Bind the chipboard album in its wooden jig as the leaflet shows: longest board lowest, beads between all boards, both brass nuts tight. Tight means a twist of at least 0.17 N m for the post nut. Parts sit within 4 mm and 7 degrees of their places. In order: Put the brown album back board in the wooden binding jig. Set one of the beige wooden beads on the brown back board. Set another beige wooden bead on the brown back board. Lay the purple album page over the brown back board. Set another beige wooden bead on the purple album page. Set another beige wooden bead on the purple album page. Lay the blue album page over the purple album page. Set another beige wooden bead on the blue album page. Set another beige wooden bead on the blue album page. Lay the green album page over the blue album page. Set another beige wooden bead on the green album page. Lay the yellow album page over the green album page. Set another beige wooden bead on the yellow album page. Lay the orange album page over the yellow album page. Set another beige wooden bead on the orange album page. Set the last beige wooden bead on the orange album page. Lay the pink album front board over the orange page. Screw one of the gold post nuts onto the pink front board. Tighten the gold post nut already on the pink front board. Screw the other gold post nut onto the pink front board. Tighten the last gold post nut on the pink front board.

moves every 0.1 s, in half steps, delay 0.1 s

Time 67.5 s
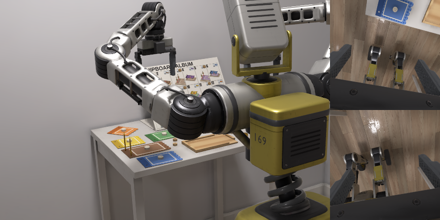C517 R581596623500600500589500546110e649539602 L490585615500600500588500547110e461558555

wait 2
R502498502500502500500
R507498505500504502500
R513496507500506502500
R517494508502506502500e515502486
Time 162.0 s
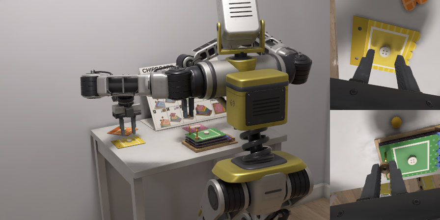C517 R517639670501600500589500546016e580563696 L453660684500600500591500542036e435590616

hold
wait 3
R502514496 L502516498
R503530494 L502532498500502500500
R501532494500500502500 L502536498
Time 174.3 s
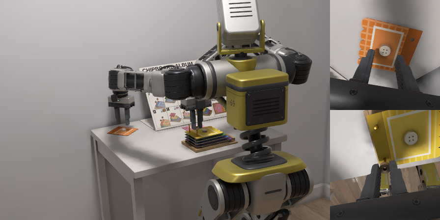C517 R524647655500600500589500545017e578565695 L444660720500600500410500543036e454593649

R500532500
R500526500
R500518500
R500510500
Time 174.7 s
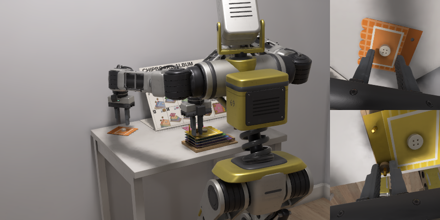C517 R524653655500600500589500545017e576568696 L444660720500600500410500543036e454593649

hold
hold
R500500500500500500514
R500500500500500500512
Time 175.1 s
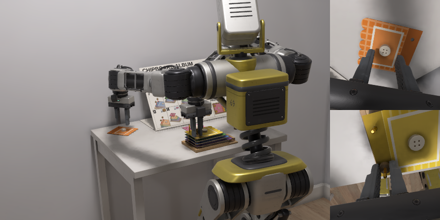C517 R524654655500600500589500545018e576569696 L444660720500600500410500543036e454593649

hold
hold
R500496500
R500482500
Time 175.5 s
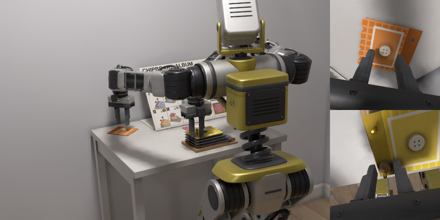C517 R524654655500600500589500545029e576569696 L444660720500600500410500543036e454593649

R502466502
R507450507e520468500
R512444517
R530468537500502500500
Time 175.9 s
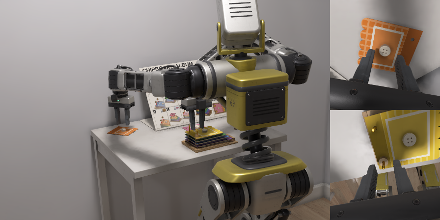C517 R525645656500600500589500545029e578565696 L444660720500600500410500543036e454593649

R548500557500504500500
R558520572500506500500
R560526576500506500500
R563528578500506498500
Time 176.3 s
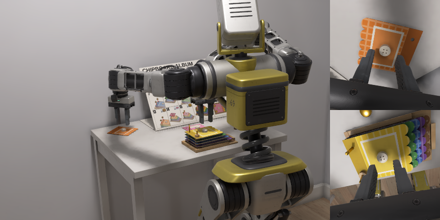C517 R536645669499600500591501542029e592563701 L444660720500600500410500543036e454593649

R565528578502504498500e580510516
R565528578502504500500e581508509
R562526576500506500500
R562526576500506498500
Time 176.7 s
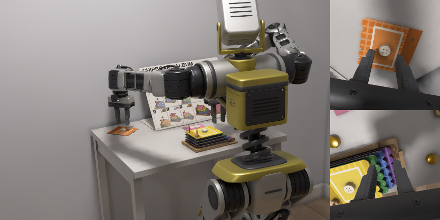C517 R550652687500600500592501539029e611566705 L444660720500600500410500543036e454593649

R563528578502506498500
R562528576502506500500
R560524572500506500500
R546518555
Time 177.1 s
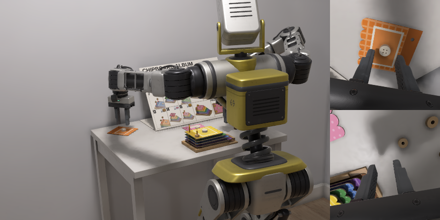C517 R564658704500600500594500534029e627571705 L444660720500600500410500543036e454593649

R528512535e521500494
R514506517502502500500e506496497
hold
R500500500
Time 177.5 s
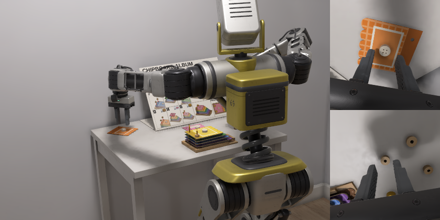C517 R569660710500600500595500533029e633573703 L444660720500600500410500543036e454593649

hold
R500502500
R500516500
R500532500
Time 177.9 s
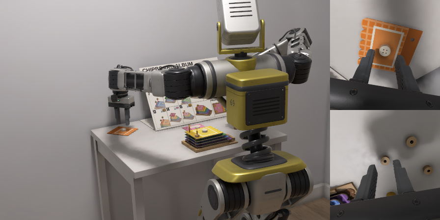C517 R569660710500600500595500533029e633573704 L444660720500600500410500543036e454593649

R498536500
R498528500
R500514500
hold
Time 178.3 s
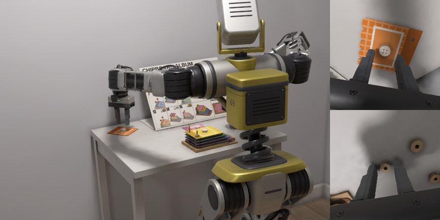C517 R569667710500600500595500532029e631576705 L444660720500600500410500543036e454593649

hold
R500500500500500500480
hold
hold
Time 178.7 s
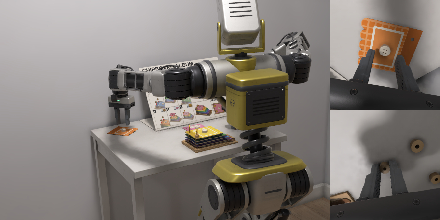C517 R569667710500600500595500532016e631577705 L444660720500600500410500543036e454593649

hold
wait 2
R498482498
R493460495500498500500
R478438482
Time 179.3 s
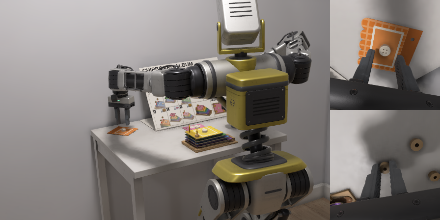C517 R569664710500600500595500533016e632576705 L444660720500600500410500543036e454593649

R461422470500498500500
R448418461500496500500e463452496
R441424454498494500500
R434436449498494498500
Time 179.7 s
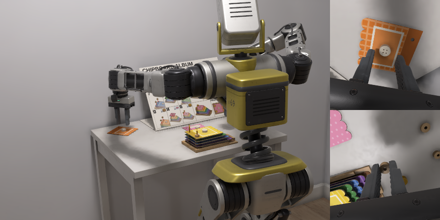C517 R559648703500600500594500535016e628567704 L444660720500600500410500543036e454593649

R428450443500494500500
R419472438500494500500
R417490436500494500500e407486494
R415498435498494500500e402490488
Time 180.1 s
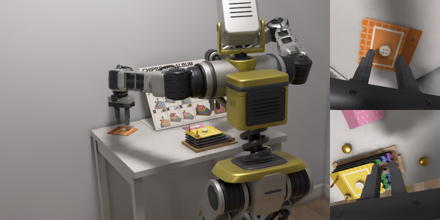C517 R543639690501600500592499540016e612561703 L444660720500600500410500543036e454593649

R415500435498494502500
R417502434500494502500
R421500438500494502500
R441500452
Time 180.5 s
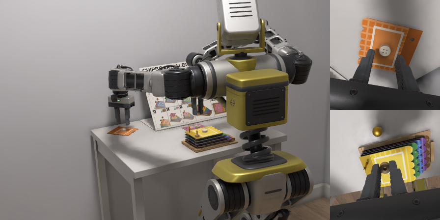C517 R524639675501600500590499544016e591561699 L444660720500600500410500543036e454593649

R461500470500498500500
R480500486
hold
hold
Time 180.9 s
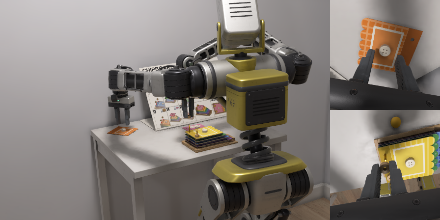C517 R517639669501600500589499545016e580562695 L444660720500600500410500543036e454593649

hold
hold
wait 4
R500514498 L500516500
R502530496 L500532500500498500500
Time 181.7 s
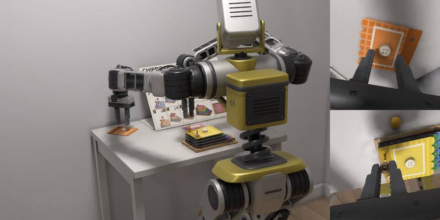C517 R517639670501600500589500545016e580562696 L444660720500600500410500543036e454593649

R502532496500498502500 L500536500
R502526498 L500530498
R500522500 L500516500
R500524500 L500506500500500500464
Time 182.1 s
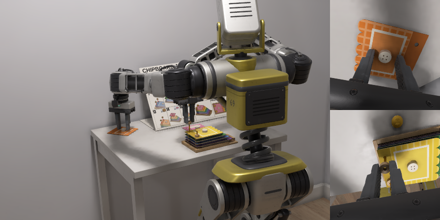C517 R517645669500600500589500546016e579565696 L444667719500600500409500542036e455596650

R500530500 L500500500
R500534500e488514497
R498528500e490510497
R500518500e494508499
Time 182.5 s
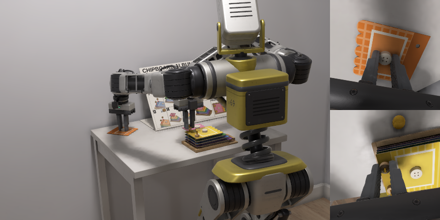C517 R517651669500600500589500546016e577568696 L444668719500600500409500542020e456597650

R500508500
hold
R500500500
hold
R500500500500500500515
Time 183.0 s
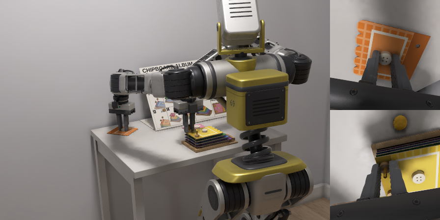C517 R517654669500600500589500546016e577569696 L444667719500600500409500542020e456597650

R500500500500500500513
hold
hold
R500498500 L500496500
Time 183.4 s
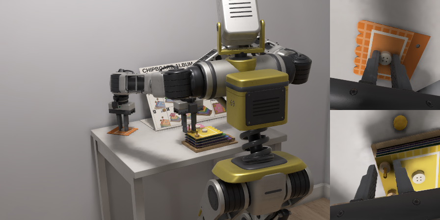C517 R517654669500600500589500546029e577569696 L444667719500600500409500542020e456597650

R500484500 L500482500
R502466502 L502460498
R509454505 L517434492500496500500
R519452510500502500500 L535414484500490500500
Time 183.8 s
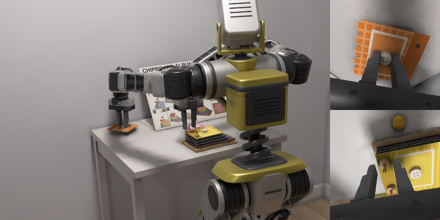C517 R517649669500600500589500546029e578567696 L444661719500600500409500542020e454594649

R545474521500504498500 L553416472500484500500
R568502535 L571430464500480498500e472456463
R583518543500504500500 L584454459500478498500e479466470
R589520545500504500500 L594476454498474500500
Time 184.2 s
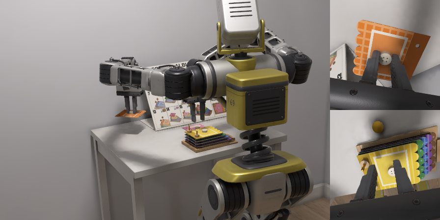C517 R529645675500600500590500544029e588563700 L457644713500600501405500530020e448584642

R589522545500504500500 L597492451498472500500
R589522547500506500500e592500510 L599498451500472498500
R591522547500506498500e591502504 L599502451500472498500
R589520547500504498500e593508500 L599500451498472498500
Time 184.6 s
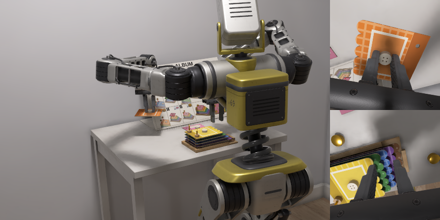C517 R549650685500600500592500540029e608563704 L479642702500600501400499509020e445581638

R589520547500504500500e594512494 L601500451498472498500
R589520547500506500500e593510486 L599502451500474498500
R589522545e599528481 L599502451500474498500
R589522547500504498500e602548477 L600500453498472498500
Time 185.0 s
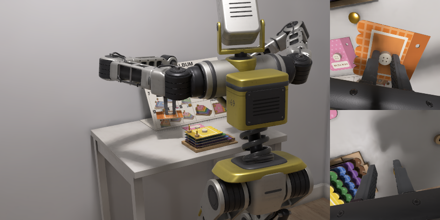C517 R569655696499600500593501537029e630565703 L501642691500600501401500489020e448580642

R589522547500506498500e597552470 L600500453498472500500
R585520543e585538463 L597500451500472500500
R566514533502504500500e557524468 L595500452500472500500
R543508522e534518478 L592500456500474498500
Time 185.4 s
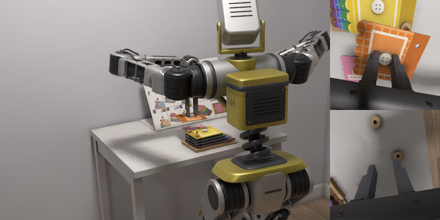C517 R588659705500600499594501534029e651575696 L523642681500600500405500468020e456578651

R519504512e515512490 L571500466500480498500
R504502504e504506498 L546500477500486498500
L523500488
L508500497498498500500
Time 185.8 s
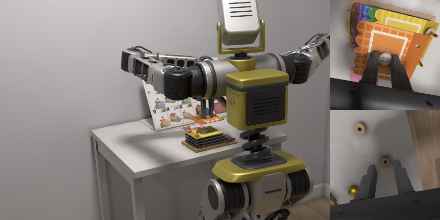C517 R591660708500600500594500533029e657578693 L537642674500600500410500456020e466577659

L500500500
L498500500500500500500
hold
hold
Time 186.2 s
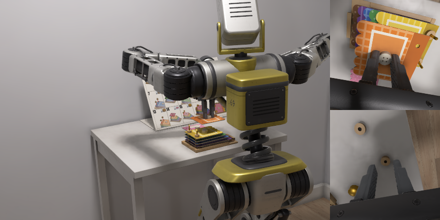C517 R591660708500600500594500533029e657578693 L537642674500600500411500455020e467577659

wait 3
L495502494
L486504485
L479506476
L475506471500498500500
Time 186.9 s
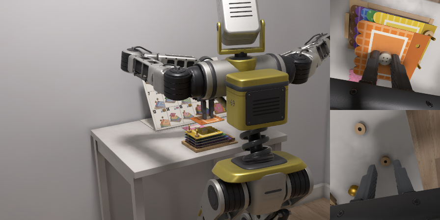C517 R591660708500600500594500533029e657578693 L535643673500600500411500455020e465577658

L477506474
L484506482
L491508491
L498510498
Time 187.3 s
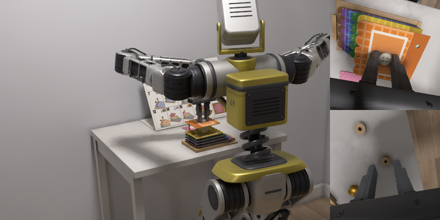C517 R591660707500600500594500533029e657578693 L531644667500600500411500455020e461578655

L500514500
L500514500
L500510500
hold
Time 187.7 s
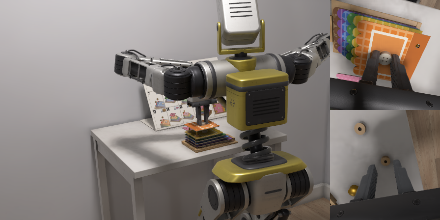C517 R591660707500600500594500533029e657578693 L530647667500600500411500455020e460580655

hold
hold
R500516500 L500516500
R502532500 L500530500
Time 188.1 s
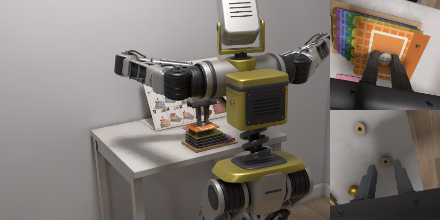C517 R591660708500600500594500533029e657578693 L531648667500600500411500455020e460580655

R502536500 L500522500
R500528500 L500506500
R498516500500500500500
hold
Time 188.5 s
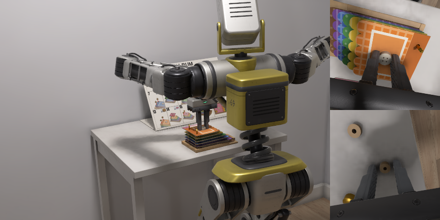C517 R591667707500600500594500533029e655581694 L531652667500600500411500455020e461582655

hold
R500498500500500500480
hold
hold
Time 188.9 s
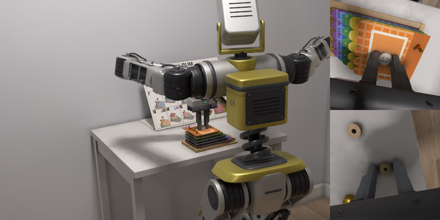C517 R591667707500600500594500533017e655581694 L531652667500600500411500455020e461582655

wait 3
L500500500500500500514
L500500500500500500512
hold
hold
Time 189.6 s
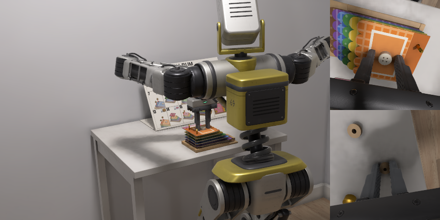C517 R591667707500600500594500533017e655581694 L530652667500600500411500455034e461582655

L498492500500504500500
L494474499500510500500e493478493
R500492500e504502498 L480452498500528500500
R498476498e506496495 L463430494500554500500
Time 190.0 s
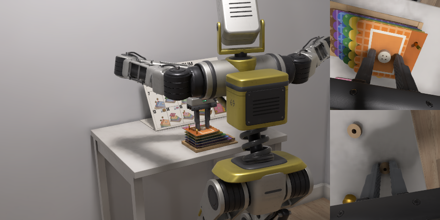C517 R591667707500600500594500533017e655581694 L530649667500600500409500458032e460580655

R487452489e504486496 L451434491500574500500
R471430477500498500500e492474501 L443456490500584502500
R456422466e475466511 L440480488500590502508
R445422460500498498500e464462518 L440494488498592500500
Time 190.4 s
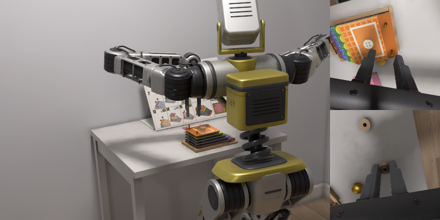C517 R588657705500600500594500533017e655578694 L520636665500600501400500508032e451574644

R441430456500496500500e452458519 L439500490498592500500
R434442451498496500500 L439500490500592500500
R428456445498496500500 L439500490500592502500
R421478442500496500500 L439502490500592502500
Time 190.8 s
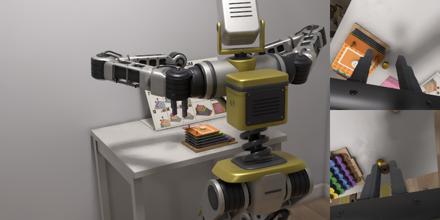C517 R575642695500600500593500536017e645569698 L506635663501600500429500570040e441577631

R419492438500494500500 L441500490500592500500
R417498436e393480519 L440500488500594500500
R417500436498496502500 L440500488500594502500
R417500436498494502500 L439500490500592502500
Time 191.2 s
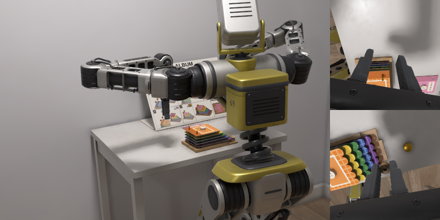C517 R558639682501600500592499539017e623564703 L493635660501600500492500600040e435581616

R419500438500494502500 L439500492500592500500e492502441
R419500438500496502500 L441500490498592500500
R419500438498496500500 L440500488500592502500
R419500440498494500500e400502470 L441500490500590502500
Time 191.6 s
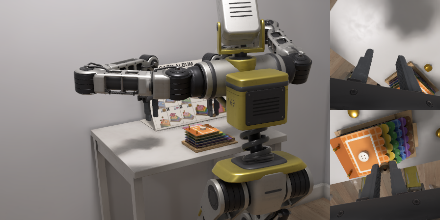C517 R539639667500600500591500542017e599563702 L479635658500600500558500582040e433582603

R432500449 L449500491500576500500
R452500463500498502500 L465500494500554500500
R474500479500498502500 L482500498500532502500
R489500493 L494500501500514502500
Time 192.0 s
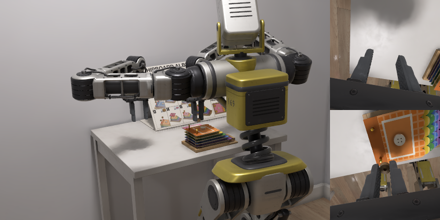C517 R525639656501600500589499545017e581563697 L469635656501600500592499538040e433585593

L498500500
hold
hold
hold
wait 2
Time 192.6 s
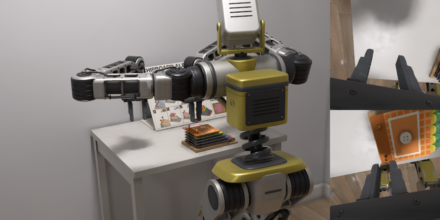C517 R523639655500600500589500546017e579564696 L468635656500600500595500533040e433585593

hold
R502516500
R504530498
R504530498
R500526500
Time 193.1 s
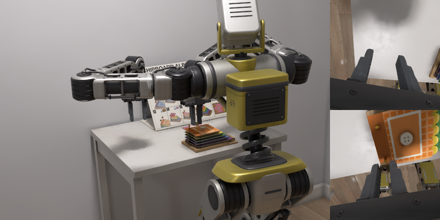C517 R524643655500600500589500546017e579565696 L468635656500600500595500533040e433585593

R500524500
R500524500
R500526500
R500526500
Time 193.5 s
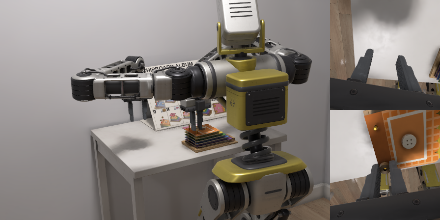C517 R524648655500600500589500545017e578568696 L468635656500600500595500533040e433585593

R500520500 L500500500
hold
hold
hold
R500500500500500500515
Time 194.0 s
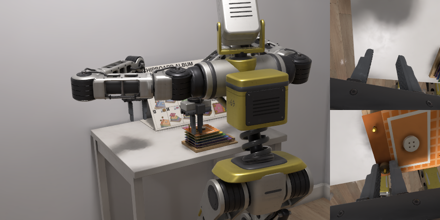C517 R524651655500600500589500545017e577570696 L468635656500600500595500533040e433585593

R500500500500500500512
hold
hold
R500498500
R500484500
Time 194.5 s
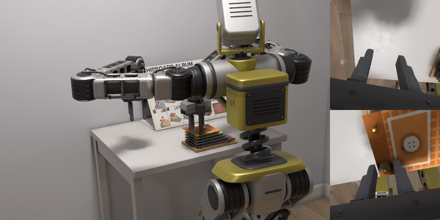C517 R524651655500600500589500545029e577570696 L468635656500600500595500533040e433585593

R502468504
R512460515
R523464530500502500500
R543478550500504500500
